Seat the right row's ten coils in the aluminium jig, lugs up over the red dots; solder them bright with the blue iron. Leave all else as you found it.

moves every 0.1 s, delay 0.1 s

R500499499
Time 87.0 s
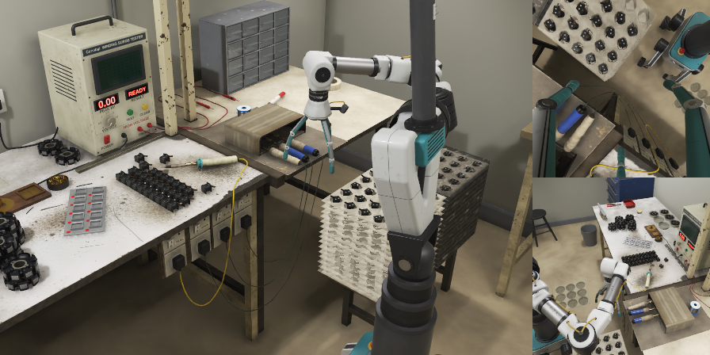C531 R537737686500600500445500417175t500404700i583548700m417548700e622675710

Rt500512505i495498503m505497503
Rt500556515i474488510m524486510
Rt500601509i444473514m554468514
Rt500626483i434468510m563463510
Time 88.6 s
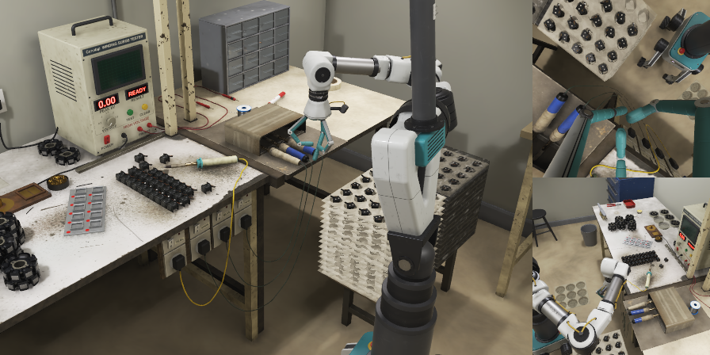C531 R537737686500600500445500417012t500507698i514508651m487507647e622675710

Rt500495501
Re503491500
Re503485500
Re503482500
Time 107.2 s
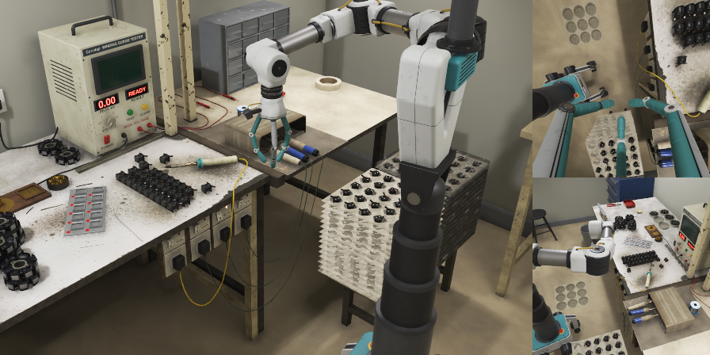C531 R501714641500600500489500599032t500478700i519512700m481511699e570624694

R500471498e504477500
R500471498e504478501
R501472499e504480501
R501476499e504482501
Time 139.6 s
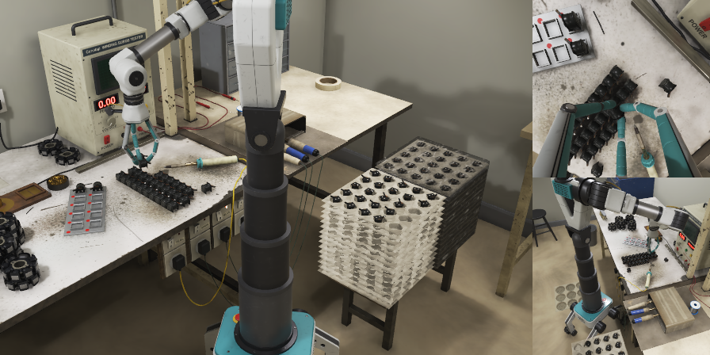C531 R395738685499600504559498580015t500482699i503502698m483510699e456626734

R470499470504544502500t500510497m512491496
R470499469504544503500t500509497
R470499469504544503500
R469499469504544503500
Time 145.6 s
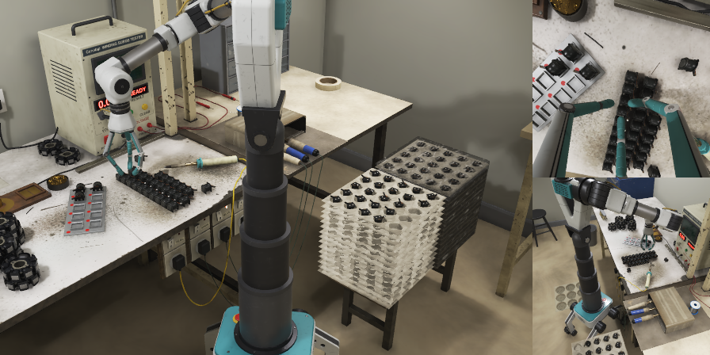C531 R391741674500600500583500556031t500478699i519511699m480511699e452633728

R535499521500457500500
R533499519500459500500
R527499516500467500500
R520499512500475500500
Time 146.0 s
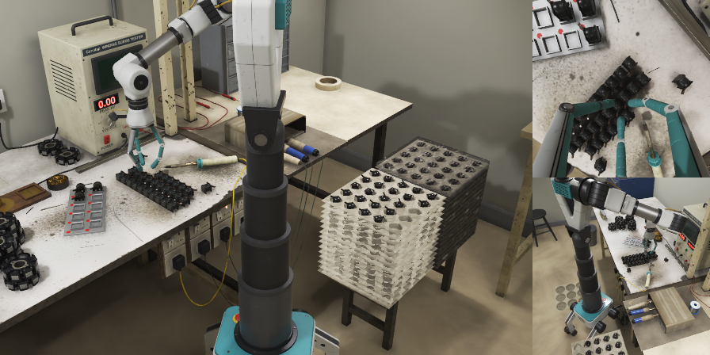C531 R403741681500600500544500590031t500478699i519511699m480511699e461628736

R511499506500486500500
hold
hold
hold
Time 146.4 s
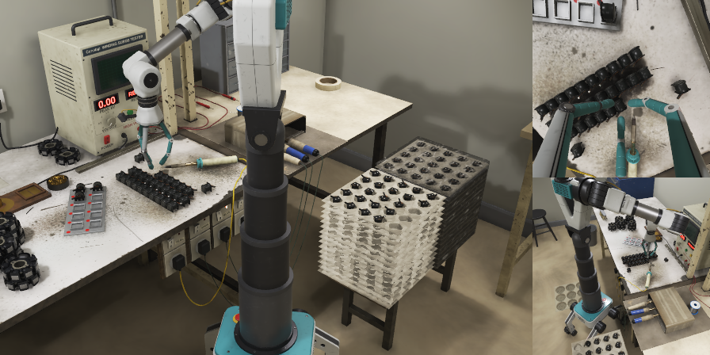C531 R408741685500600500523500597031t500478699i519511699m480511699e465626738

R504508501
R506516503
R507523504501501500500
R504522503
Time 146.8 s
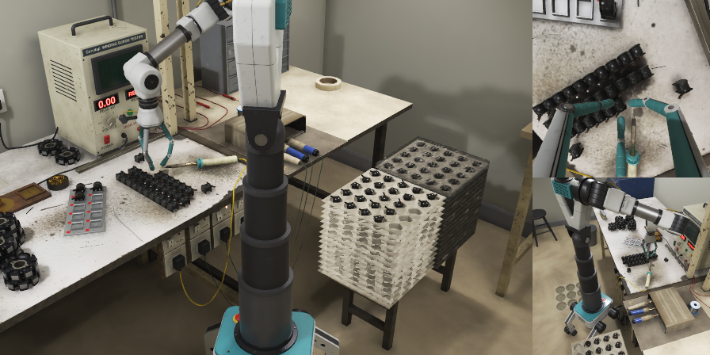C531 R408743685500600500523500597031t500478699i519511699m480511699e465627738

R503517502
R502511502500500500500t500503500i498499500m502499500
R502505503t500501500i496498500m504498500
Rm504498500
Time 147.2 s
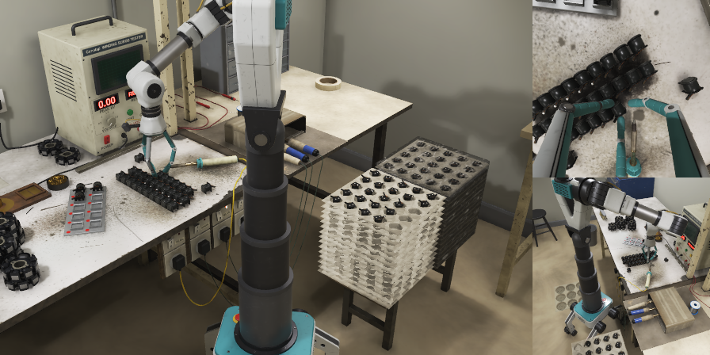C531 R409750687500600500523500597030t500479700i518511699m481511699e465630737

R501500501t500499500i496498500m500500499
Ri496498500m499500500
Ri496498500
Ri496498500
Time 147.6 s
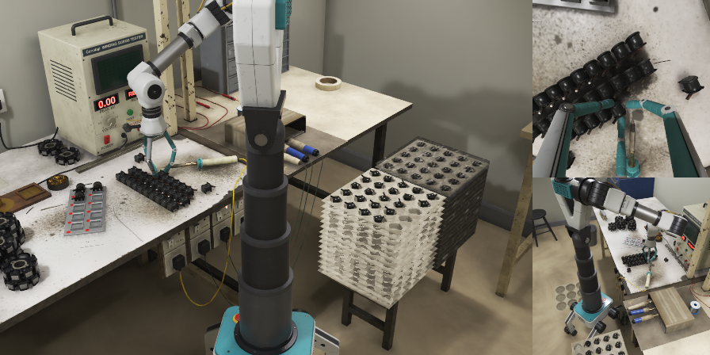C531 R410751687500600500523500597026t500478700i513508699m482510699e465630737

Ri496497500
hold
Ri496498500
Ri496498500
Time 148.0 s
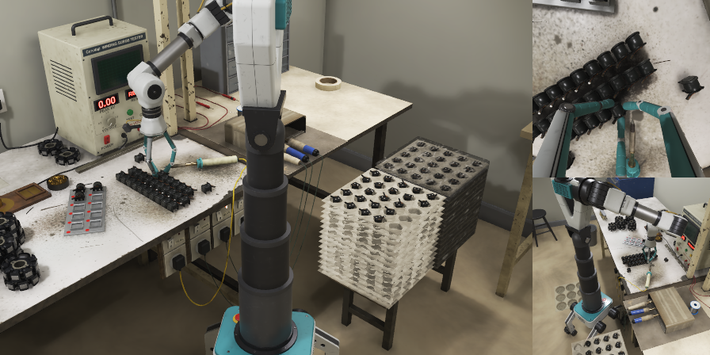C531 R410751687500600500523500597022t500478700i508505699m482510700e465630737

Ri496498500
Rt500502499i499499499m502499499
Rt500506498i495497497m508496497
Rm507496498
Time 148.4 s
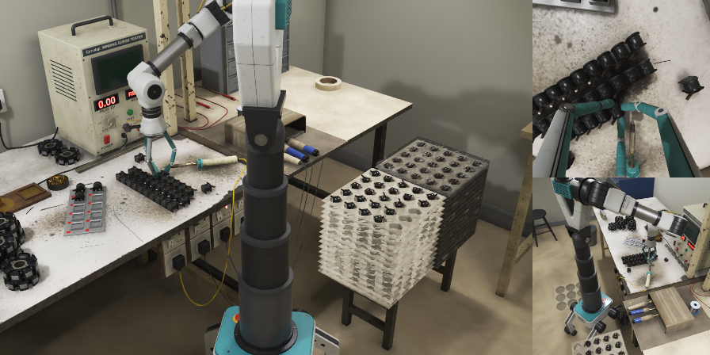C531 R410751687500600500523500597019t500479699i505503699m482510700e465630737

Rt500505499i494497498m507495498
Rt500506499i493496498m508494498
Rt500507498i492496497m509494497
R501497499
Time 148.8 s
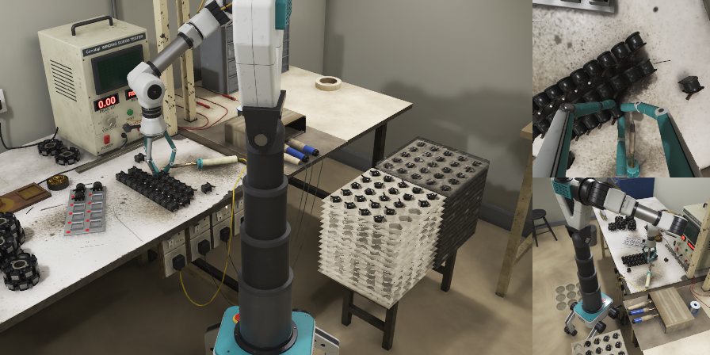C531 R410751687500600500523500597016t500480699i504503699m484510699e465630737

R501488499t500507498i492495496e501492504
R500476498500501500500m510493496
R496467494501508501500t500507498
R491465489502517501500i492495496
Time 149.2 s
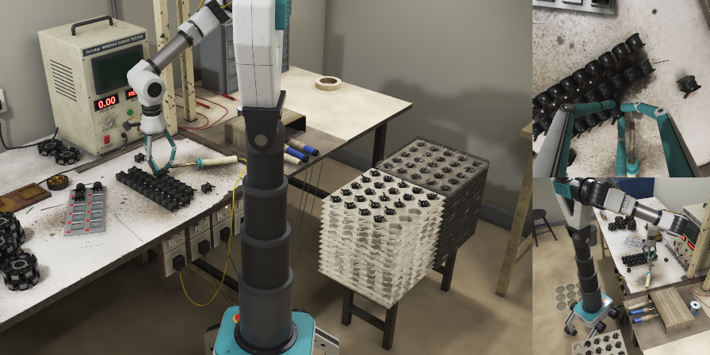C531 R410748687500600500523500597016t500481699i504502698m484510699e465628738

R484474483502529501500t500508498i491495496
R478485479503537501500m510492496
R475495476503542502500m511492496
R474498475504543502500
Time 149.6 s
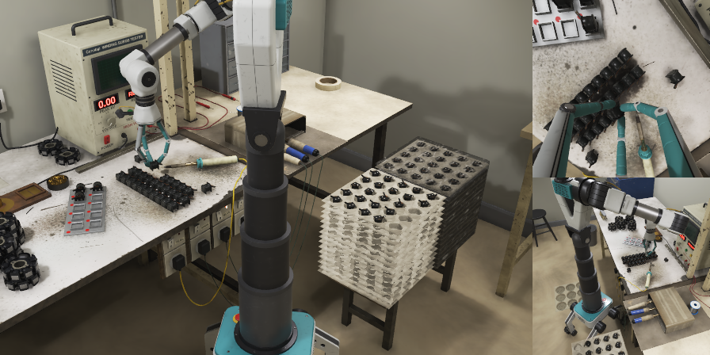C531 R405739683499600502550498587015t500481699i504502698m484510699e462627737

R474499475504543502500t500509497i490495496
R474499475504543502500
R474499475504544503500e472514475
R475499475505544503500m512491496
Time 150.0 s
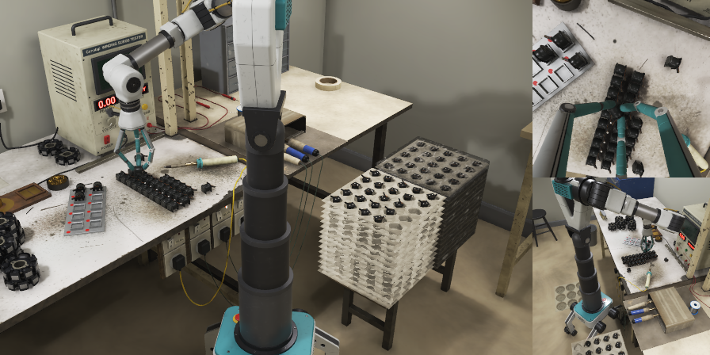C531 R395738675500600507586497552015t500481698i503502698m484510699e453633729

R474498475505544503500i490494495
R474498475504544503500m513491495
R474499475504544503500
R474499475504544503500
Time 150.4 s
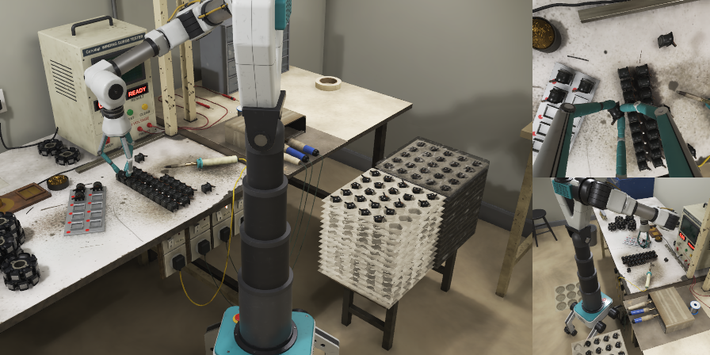C531 R386738668502599512600498502015t500481698i503502698m484510699e443637720

R474499475504543502500
R474499476503543502500
R475502477503541503500
R477506479503538503500
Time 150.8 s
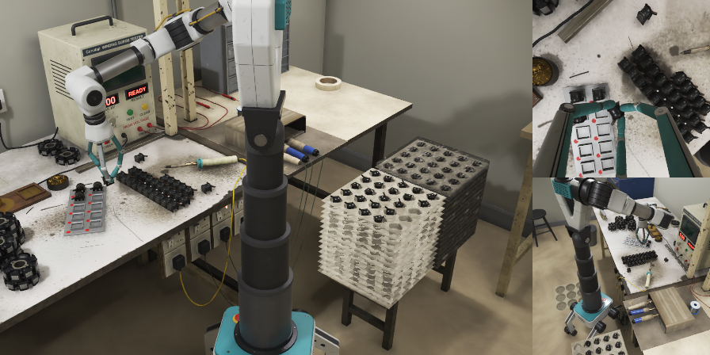C531 R377738660507599514588501452015t500481698i503502698m484510699e435642708

R484512485503527502500
R491516491502516501500
R497513496
R500507499
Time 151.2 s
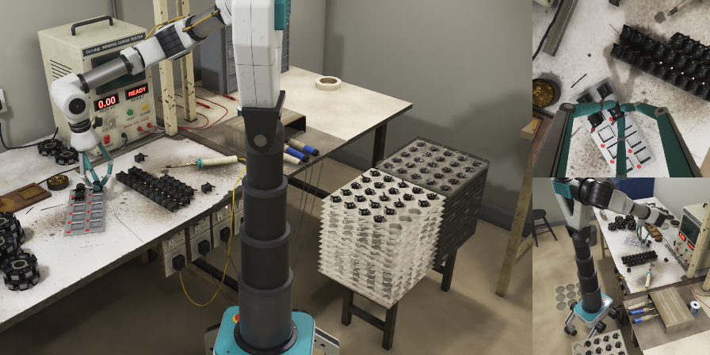C531 R371742654510598514565504424015t500481698i503502698m484510699e430646699

R501501499
hold
hold
R500501499499499500500i490495496m512490495
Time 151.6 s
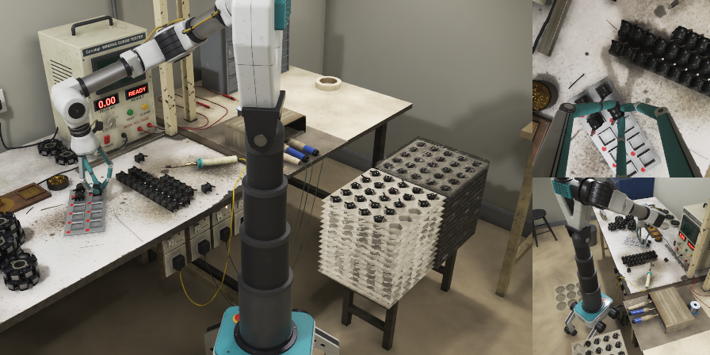C531 R371744654510598514564505423015t500481698i503502698m484510699e430646698

R500504499498499499500
R499506499498498499500
R499506498498498499500
R499504497
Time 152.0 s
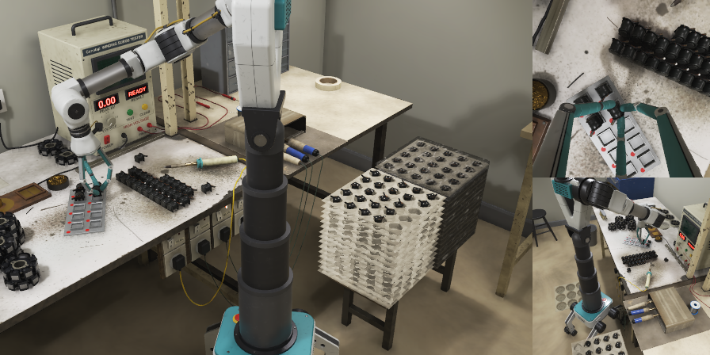C531 R371746654511599513565503424015t500481698i503502698m483509699e430647697

R499502497498500500500
R501501499496500502500
R502501501493500504500
R504501503492500506500
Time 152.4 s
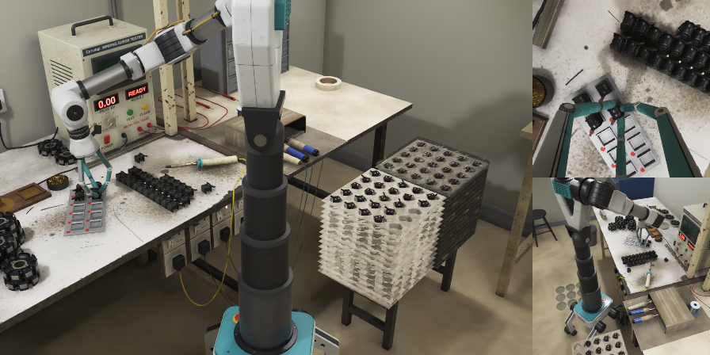C531 R370747653510599510566501424015t500481698i503502698m483509699e430648697

R504501503492500506500
R503500502493500505500
R502501501
R501500500497500502500
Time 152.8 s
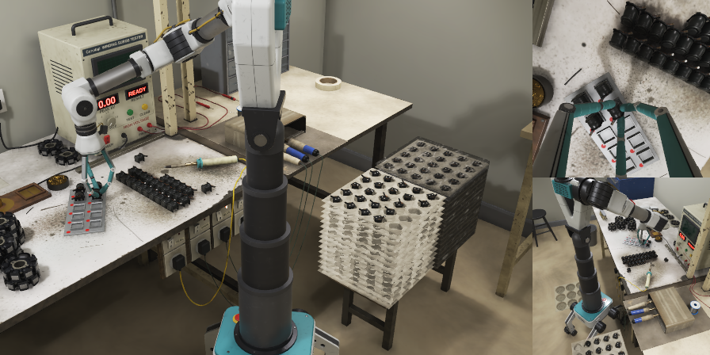C531 R371748654504600501566498425015t500480698i503502698m483509699e436649704

R501500499498500501500
R501500500498500501500t500510498i491495497m513491495
R502500500t500507498i493496497m510493496
R502500500t500503499i498499499m503498499
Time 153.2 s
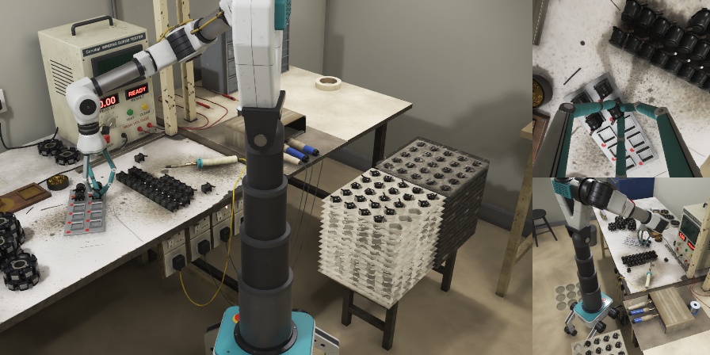C531 R370749654502600498566497425015t500480699i503502698m484509699e438649705

R502501499t500499500i500500499m499500500
R501500499t500499500i501501500m499500500
Rt500498500i501501500m499500500
Rt500498500i502501500m498501500
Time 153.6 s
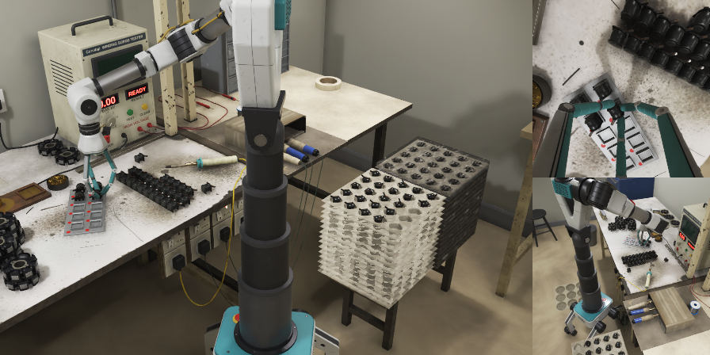C531 R371749654502600497566497425018t500479699i504503698m482510699e438649706

Rt500494500i507504500m495503500
Ri512507501
Rt500497500i514508501m498501500
R501497499t500501501
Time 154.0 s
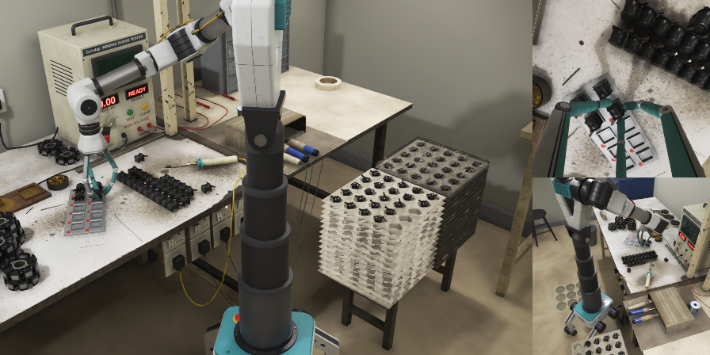C531 R371749654502600497566497425031t500473699i512507699m478513699e438649706

R501487499t500502500i505503500m501500500
R503477500500497501500t500501500i499500500m502499500
R510473505500486501500i499499500m501500500
R519477510500473501500t500504499i494496498m505497498
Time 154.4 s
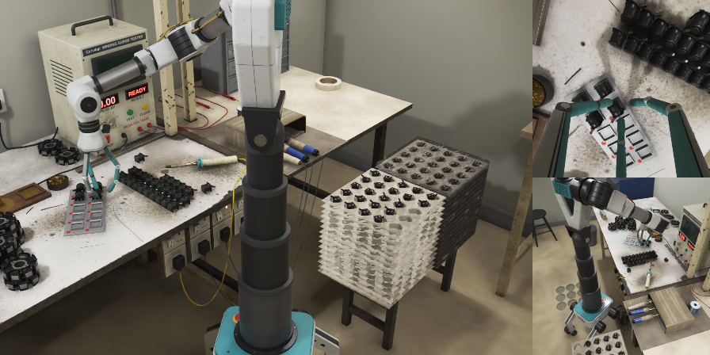C531 R371746654502600497566497425037t500474699i521512699m478512699e438648707

R526486515500463500500t500501500i500499500m501499500
R529493517500458500500i499499500m501499500
R531498517500456500500t500504499i494497499m506497499
R531499517500455500500t500499500i500501500m500501500
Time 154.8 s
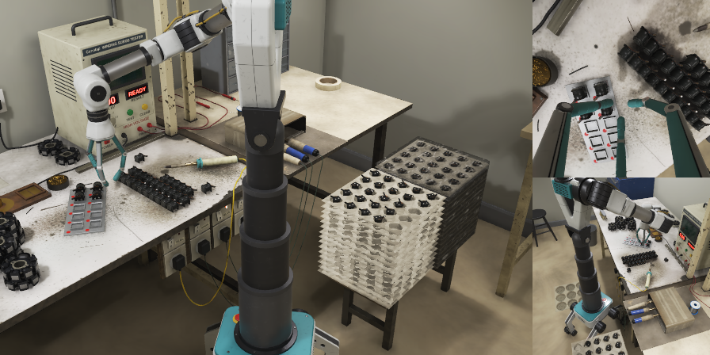C531 R378740659502600498589498454032t500476699i518510699m480511699e443644715

R531499517500455500500t500503499i497498499m504498499
R530499517500455501500t500500501i505503501m497502501
R531499517500455501500
R531499517500455501500
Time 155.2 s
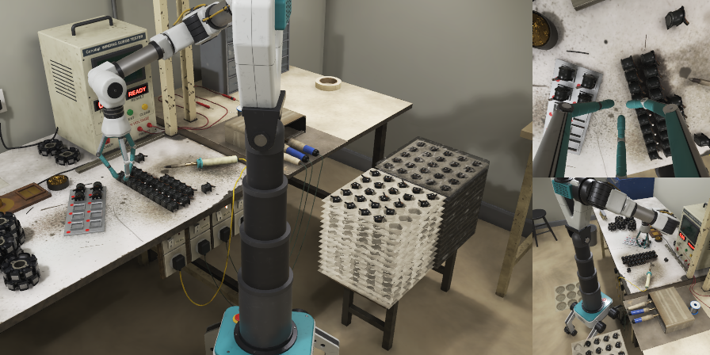C531 R388740665502600499600498506026t500478698i516509698m484510698e449640723

R531499517500455500500e519484521
R531499517500455500500e519483520
R530499517500455500500
R531499517500455500500
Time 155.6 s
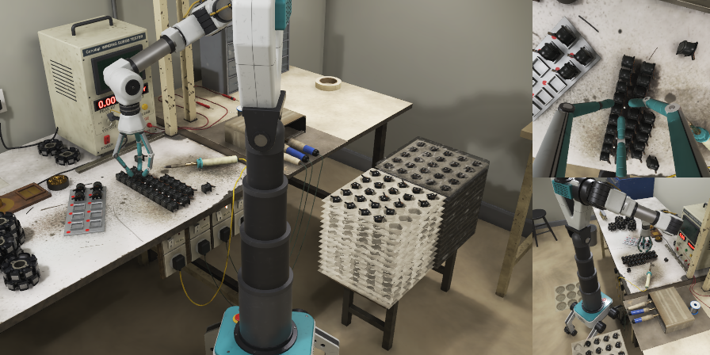C531 R399740671501600500583499556032t500478699i519511699m481511699e456635730

R530499516500456500500
R528499515500459500500
R523499512500466501500
R517499509500475500500
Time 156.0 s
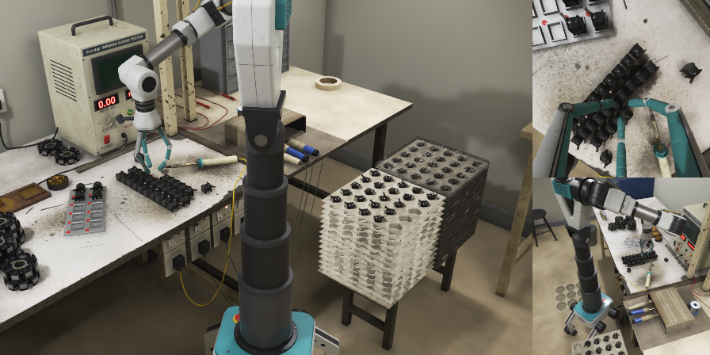C531 R409740677501600500544500590032t500478699i519511699m481511699e463630736

R510499505500486500500
hold
hold
hold
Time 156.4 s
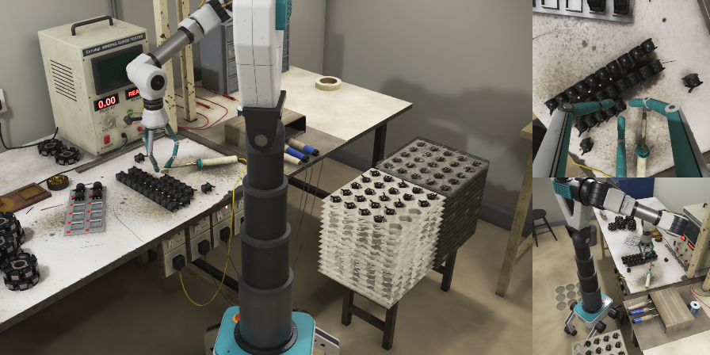C531 R413741680500600500523500597032t500478699i519511699m481511699e466628738

R504508501
R506517502500502500500
R507524503
R505523502
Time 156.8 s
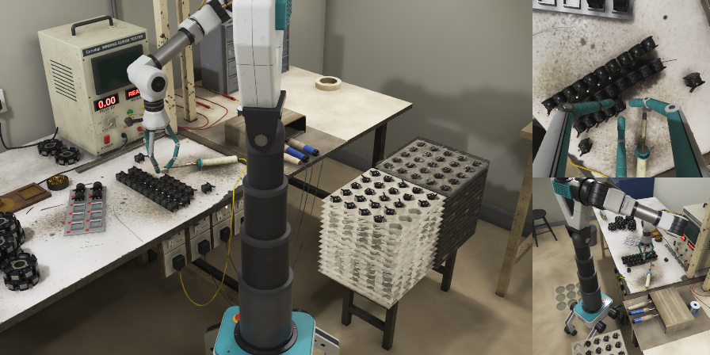C531 R414743680500600500523500597032t500478699i519511699m481511699e467629738

R503517502
R502511502t500502500i499499500m501499500
R502505503t500504500i497498500m503498500
R502502502t500504500
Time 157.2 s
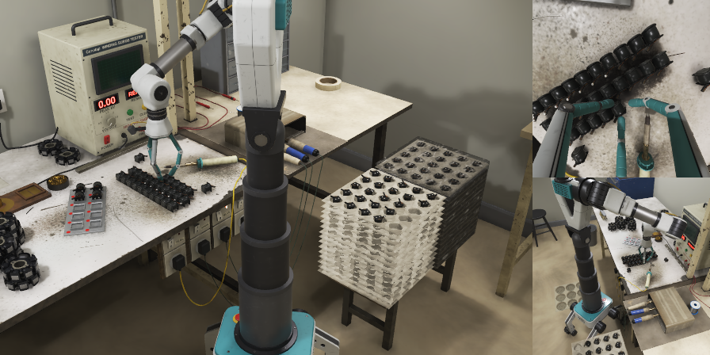C531 R415750681501600500525500597031t500478699i519511699m481511699e467632737

Rt500499500i497498500m499500500
Ri497498500
Rm499500500
R500499499i497498500
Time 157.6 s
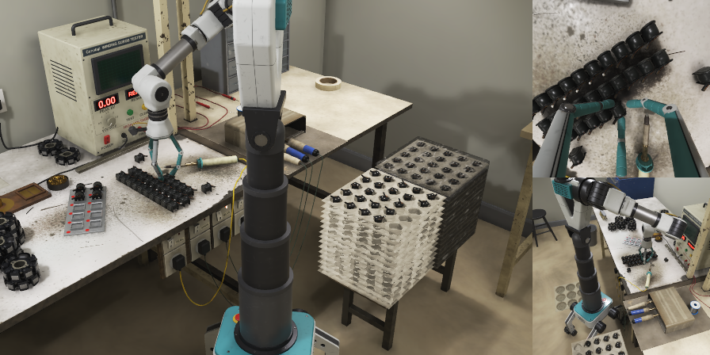C531 R415751682500600500524500597027t500479699i515509699m481511699e467632737

Ri497498500
hold
Ri497498500
hold
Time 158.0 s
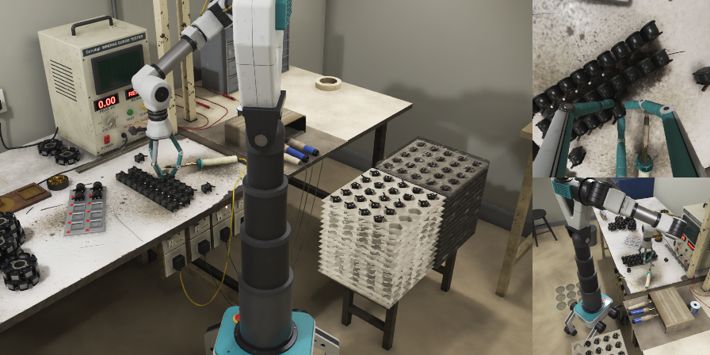C531 R415751682500600500524500597025t500478699i512507699m481511699e467632737

Ri497499500
Ri497499500
hold
Ri497498500
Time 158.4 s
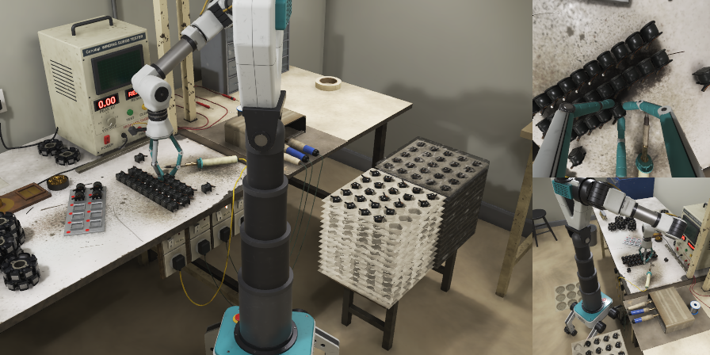C531 R415751682500600500524500597022t500478699i508505699m481511699e467632737

hold
Ri497498500
Ri497498500
Rt500501500i499499500m501499500
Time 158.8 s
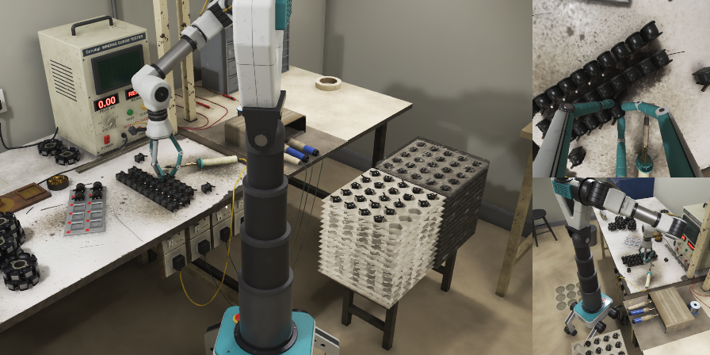C531 R415751682500600500524500597021t500478699i506503699m481511699e467632737

Rt500506498i494497497m507496498
Rt500505499i496498498m506496499
Rt500505499i495497498m506496498
Ri494496497m507495497
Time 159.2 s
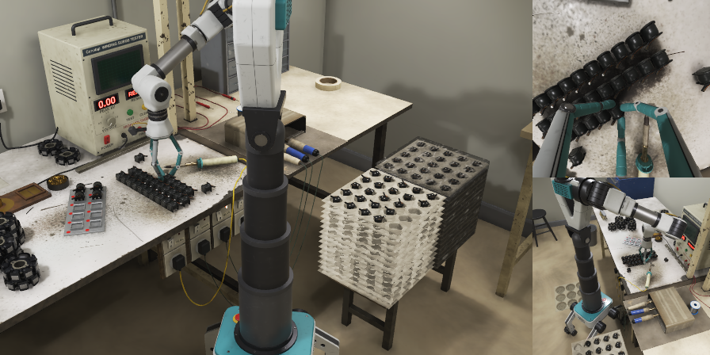C531 R415751682500600500524500597017t500480699i504502698m483510699e467632737

Rt500506498i493496497m508495497
hold
hold
R501488499i493496497
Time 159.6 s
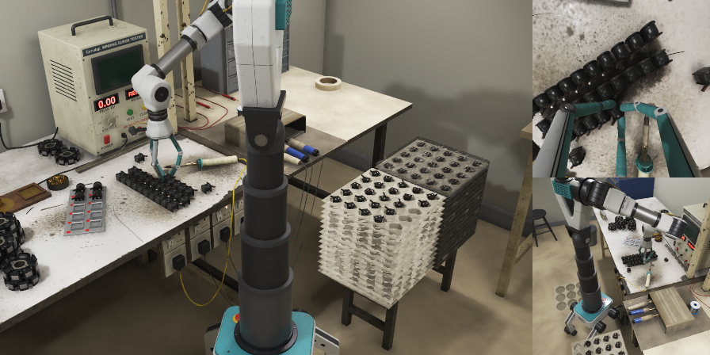C531 R415751682500600500524500597016t500481699i504502698m483510699e467632737

R500476498500501500500t500506498m508494497
R494465493501508501500i492496496
R487464487502517501500t500507498m509494497
R477474479503528501500e480500492
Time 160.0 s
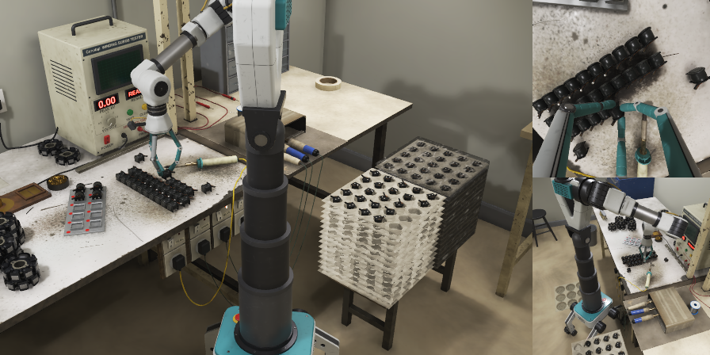C531 R414745682500600500527500596015t500481698i503502698m483510699e468629738

R469486473503536501500m510493497
R465495469504541502500i492495497
R463498468504543502500t500508498
R463498468504544503500m510493496
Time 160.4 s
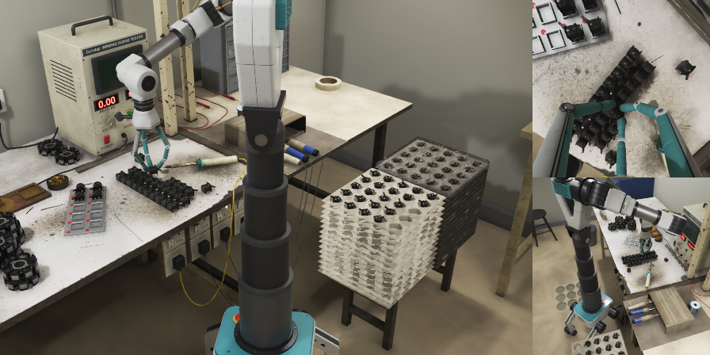C531 R405739674499600504560498580015t500481698i503502698m483510699e459632733

R463499469504544503500i491495496m511493496
R463499469504544503500
R463499469504543502500i490495496m511492496
R463499468504543502500t500509498
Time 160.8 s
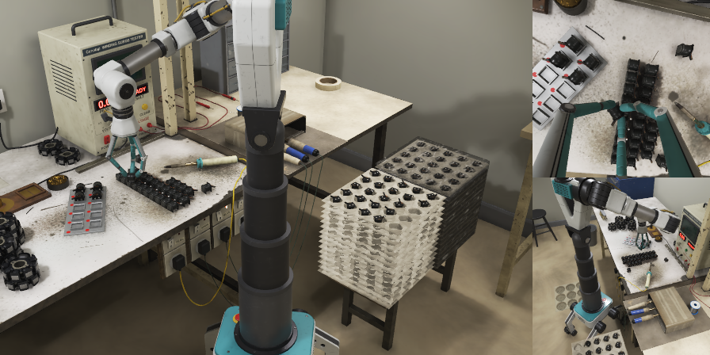C531 R392739664500600509592497539015t500481698i503502698m484510699e447639722

R463499469504543503500
R463498469504544503500
R463498469504544503500
R463498469504544503500
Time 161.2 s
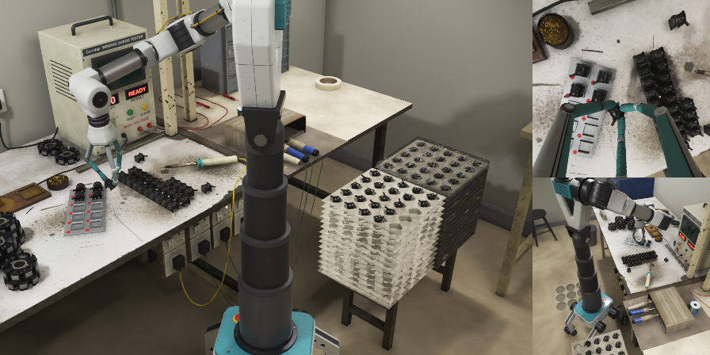C531 R379739654503599512599498489015t500481699i503502698m483510699e436644708

R463499469504543503500
R465502471504541503500
R468506473504537502500
R478513481503527502500
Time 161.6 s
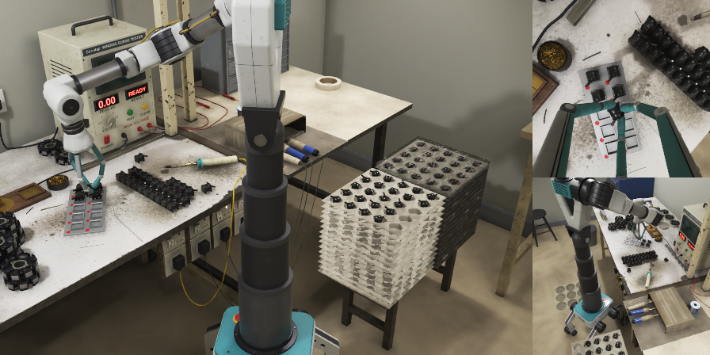C531 R366739644508599514581502441015t500481699i503502698m483510699e426647691

R488517489502515502500
R497513496
R500506499500501501500
hold
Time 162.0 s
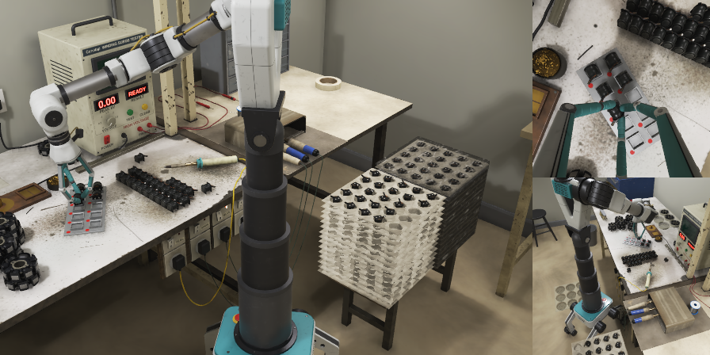C531 R360744640510598515564505423015t500481699i503502698m483510699e423648681

hold
hold
R500503499499499500500
R500506499
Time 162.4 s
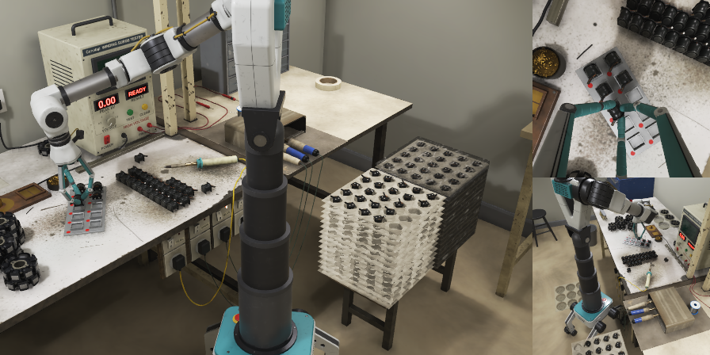C531 R360744640510598514564505423015t500481699i503502698m483510699e423648681

R499507498499499499500
R499505497499499499500
R500503498497499501500
R501502500495499503500
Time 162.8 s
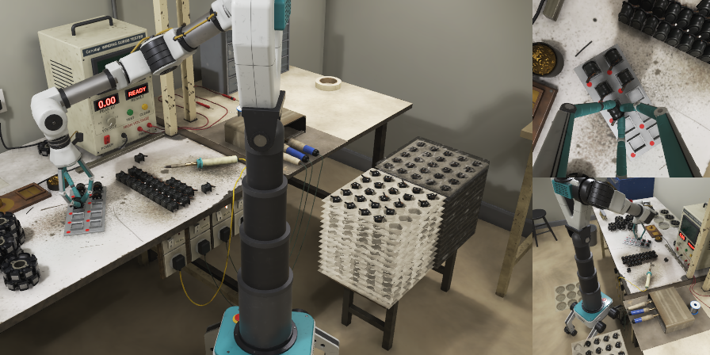C531 R360747639511599513565503424015t500481699i503502698m483510699e423649679

R503501503493500505500
R504501504491500506500
R504501503492500505500
R503501502494500504500i491495496m511491495
